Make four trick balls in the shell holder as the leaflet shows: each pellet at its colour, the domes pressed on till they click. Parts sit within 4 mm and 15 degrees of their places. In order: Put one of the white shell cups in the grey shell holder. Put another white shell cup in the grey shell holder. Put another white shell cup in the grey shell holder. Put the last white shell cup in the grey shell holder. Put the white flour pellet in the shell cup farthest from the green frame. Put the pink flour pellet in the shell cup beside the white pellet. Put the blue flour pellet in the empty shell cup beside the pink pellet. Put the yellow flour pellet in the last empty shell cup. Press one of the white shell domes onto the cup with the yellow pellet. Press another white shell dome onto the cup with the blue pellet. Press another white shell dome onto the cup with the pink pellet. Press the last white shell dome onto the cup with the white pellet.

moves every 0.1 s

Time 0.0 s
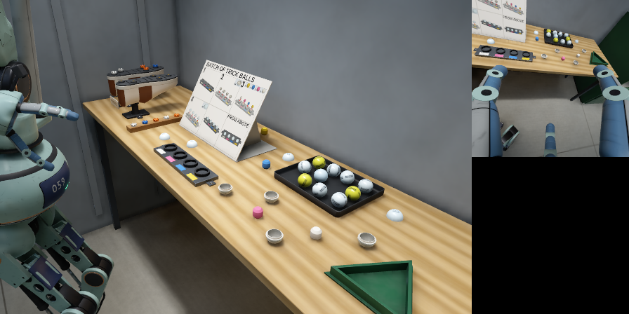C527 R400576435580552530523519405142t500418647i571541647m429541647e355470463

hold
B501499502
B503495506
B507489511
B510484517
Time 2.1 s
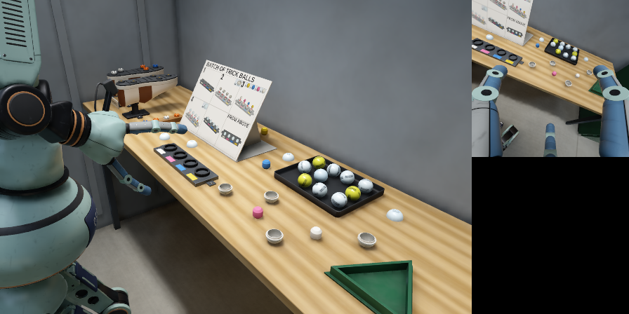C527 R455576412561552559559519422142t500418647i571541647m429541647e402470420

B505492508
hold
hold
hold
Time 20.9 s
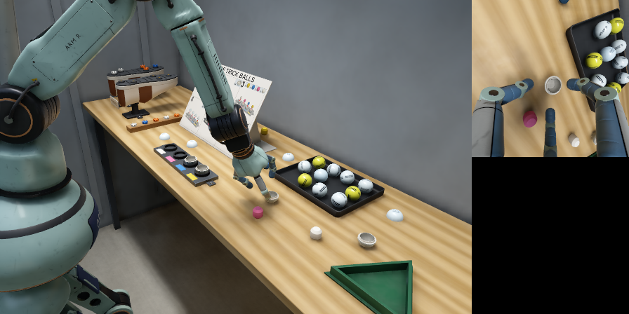C527 R516629464537587533590476463061t500461647i533519646m467519646e453497441

R504500497
hold
R500500500
R501501501
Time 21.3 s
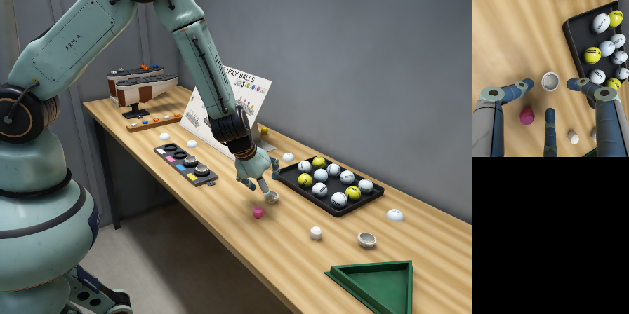C527 R517629463538587532589475462061t500461647i533519646m467519646e453497441

R507505507
R514510513
R515513515
R513513512
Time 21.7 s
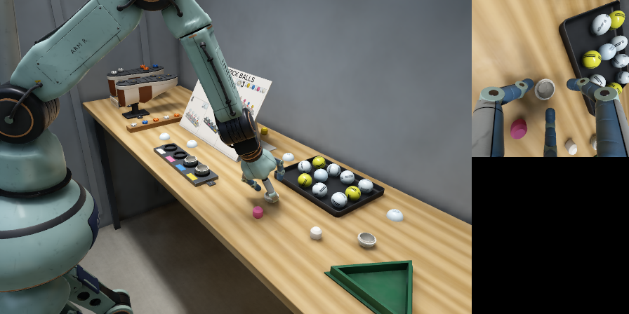C527 R521633468538587532589475462061t500461647i533519646m467519646e456502443

R508511507
R504508503t500506500i495497500m505497500
R502505501t500502500i498499500m501499500
R500504500t500505499i494497499m506497499
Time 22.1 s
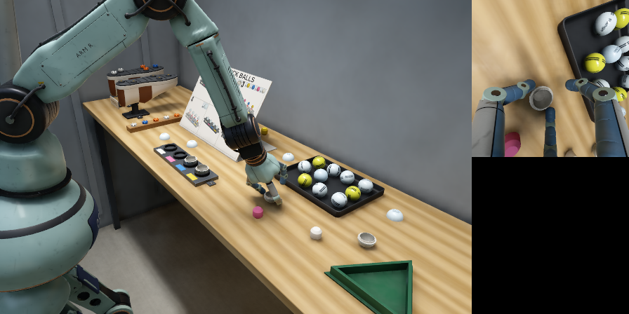C527 R524637470538587532589475462055t500465647i531518646m469518646e459505444

Rt500505500i496498500m504498500
hold
Rt500504501i497498501m503498501
Rt500501500i500500501m500499500
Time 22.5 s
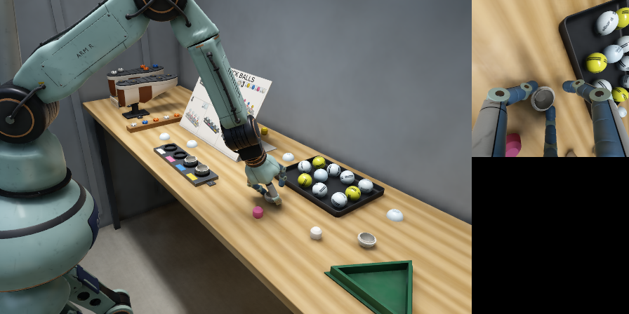C527 R524637470538587532589475462047t500469647i527515647m472517647e459506444

R500499500t500504499i496498499m505497499
R500493500t500507497i492496497m509494497
R498485501t500509497i490494496m511493496
R490478507500497500500i493496497m509492496
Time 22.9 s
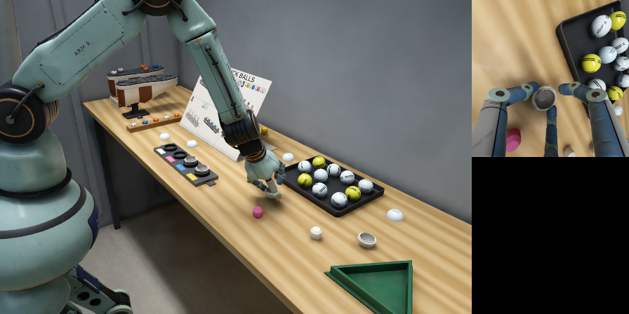C527 R523634470538587532589475462039t500471646i520512644m475517646e457503444

R481473515500494500500t500510497i495497498m510490496
R470476522500491500500m508489496
R462482527500489500500
R457487530500488500500
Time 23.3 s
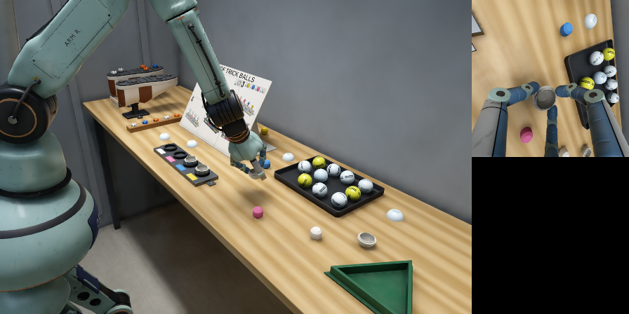C527 R511624479535587536593474473035t500471646i516509643m476518646e448494447

R456490531500488500500
R456492531501487500500
R456493531501487501500m507488496
R456494531500487501500
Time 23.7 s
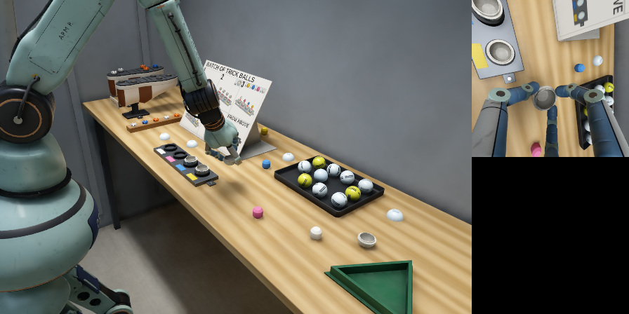C527 R490619494527586543596474492035t500471646i515509642m476518646e439487451

R454496531500487500500
R455497530501487500500
R455498530501486501500m507487496
R456500530500486501500
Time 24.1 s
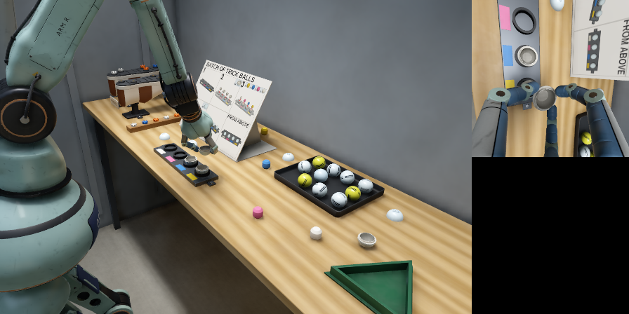C527 R470618507518586547596474512035t500471646i515509642m476517646e432484457

R455503531500486501500
R457506531500487501500
R459509530500487501500
R466510525500489501500
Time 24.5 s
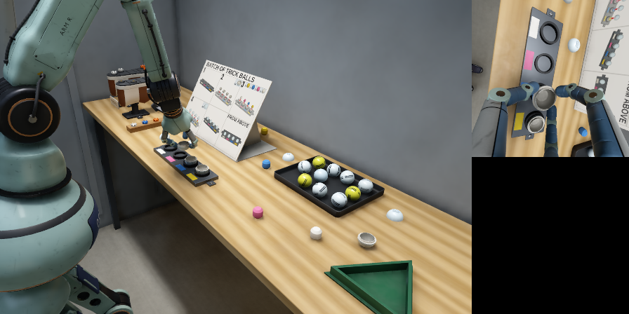C527 R454620519509587549593475528035t500471646i515509642m476517646e428484464

R475509519501491501500
R486505511
R495502503500498500500
Rm506487496
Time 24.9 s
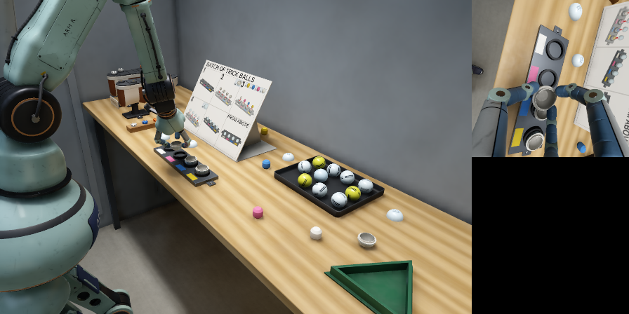C527 R447623524505587549590475536035t500471646i515509642m475517646e427486469

hold
R501501502
R502506512
R502512522
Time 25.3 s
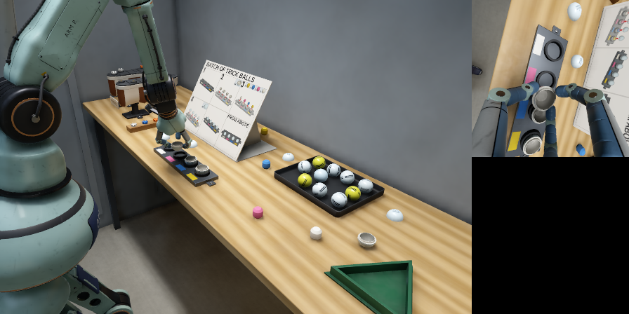C527 R447624527505587549590475536036t500471646i515509642m474516646e428487470

R502516524
R502517518
R501515510501500500500
R501512505
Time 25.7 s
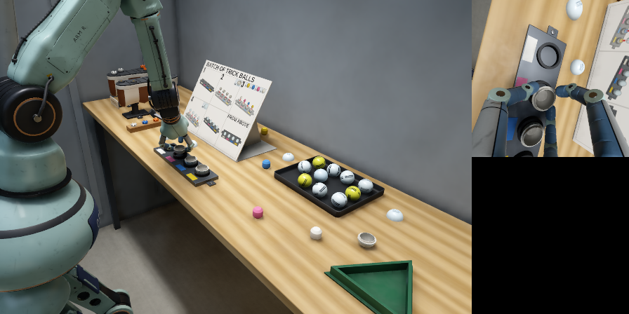C527 R448631534504587550590475536036t500471646i515509642m474516646e431494478

R501508502
R500506500t500507498m507492497
R500504499t500502499m502497499
R500503499t500499500i501501500m499500500
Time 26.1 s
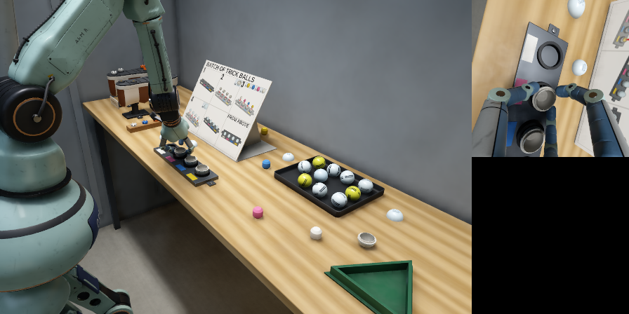C527 R448633534504586550590475535036t500472646i515509642m473517646e432496480

Rt500496500i503502500m497501500
Rt500493501i505503501m497501500
Rt500488501i513507503m493503500
Rt500486502i514508503m492503500
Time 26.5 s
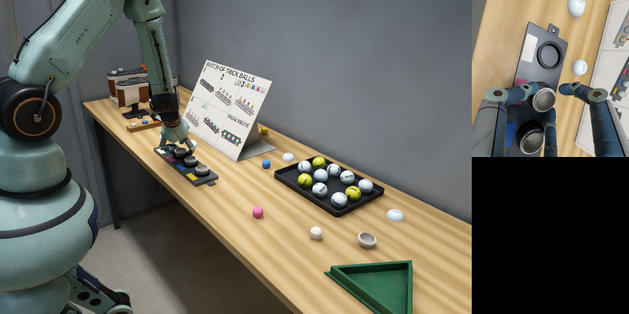C527 R448633534504587550590475535049t500468645i524514644m467520646e432496480

Rt500484502m497501500
Rt500496501i507504502m501499500
Rt500502500
R500498500t500504500
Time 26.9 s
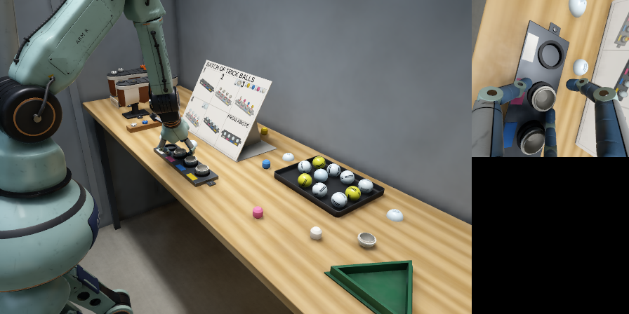C527 R448634534504587550590475536063t500459647i533519647m466520647e432497480

R500491500t500503500
R501482499
R505473490500503500500
R511469480499508501500
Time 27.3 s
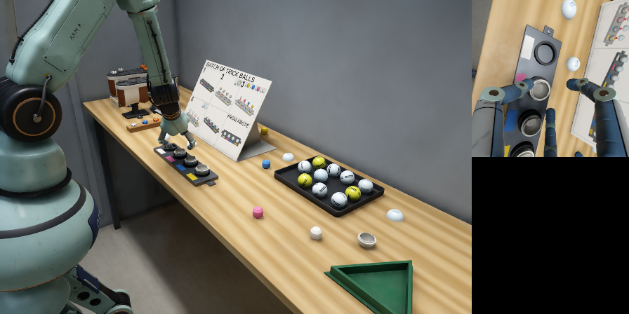C527 R450625531506587550591475532061t500461647i533519647m467520647e429491475

R518470470500511502500
R526475463500514502500
R533482461500515501500
R537489462500515501500
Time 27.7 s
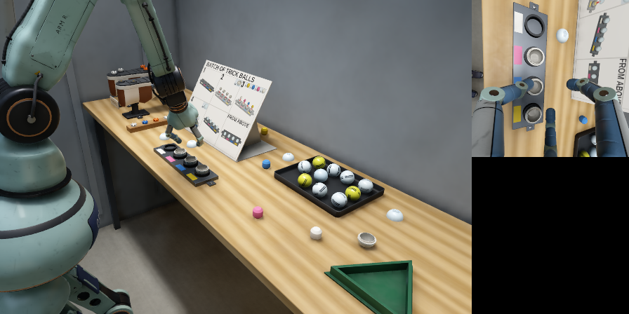C527 R462615516514586548596477513061t500461647i533519647m467520647e426482461

R540495464500514501500
R543498466499513500500
R544501467499513500500
R545503467499513500500
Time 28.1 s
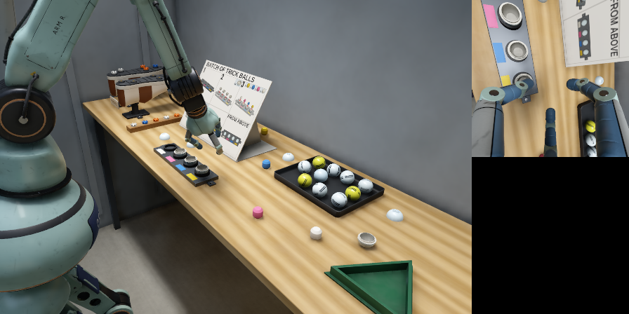C527 R480615501522587545597478494061t500461647i533519647m467520647e430482454

R544503467499513500500
R544503466500513499500
R544503466500513499500
R543503465499513500500
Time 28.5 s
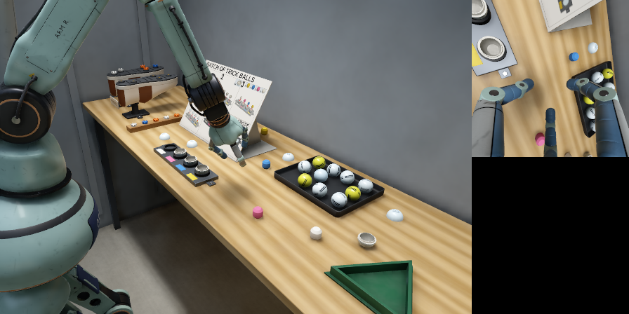C527 R499616486530587540595479475061t500461647i533519647m467520647e438486449

R543502465499514500500
R543503465499514500500
R543504465498514500500
R542504465498514500500
